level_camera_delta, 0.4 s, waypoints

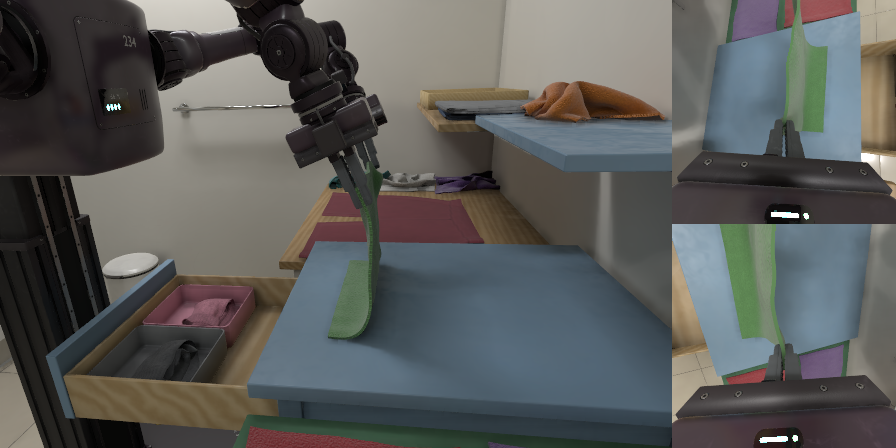R 30 152 543, 38 92 0, 92 -38 -12, 3. L 63 151 779, 27 82 -50, -92 38 13, 4. Base. Camera 510, -1 33 94, 100 4 0

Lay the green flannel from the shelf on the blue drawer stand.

R588585488501500504499 L588587487500500504498
